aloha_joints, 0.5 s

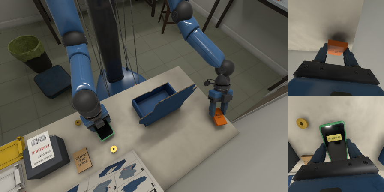R joints 10 14 85 0 -100 -16, 520 -296 836, 0 0 -100, -10 100 0, 66. L joints 6 35 46 21 -47 -35, 751 230 841, 58 -20 -79, 33 94 0, 51. Torso joints 720. Base. Camera 773 -260 1453, -40 30 -87, 51 86 6
[0.109, 0.608, 0.797, 0.368, -0.829, -0.618, 0.54, 0.179, 0.253, 1.491, -0.002, -1.741, -0.278, 0.70, 0.720, 0.000, 0.000, 0.000]

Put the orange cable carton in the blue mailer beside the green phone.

[0.120, 0.541, 0.980, 0.342, -0.941, -0.578, 0.52, 0.179, 0.258, 1.551, -0.002, -1.806, -0.278, 0.68, 0.720, 0.000, 0.000, 0.000]
